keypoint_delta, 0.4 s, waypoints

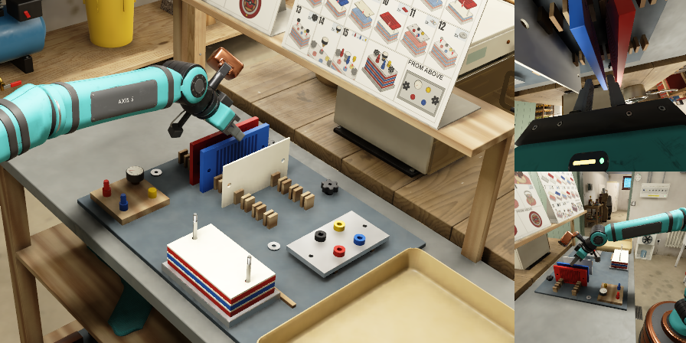R -2 1006 1628, 48 76 43, -66 0 75, 26. Base. Camera 1146, 3 56 83, 100 -5 0

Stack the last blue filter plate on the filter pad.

R500523500 B500500500
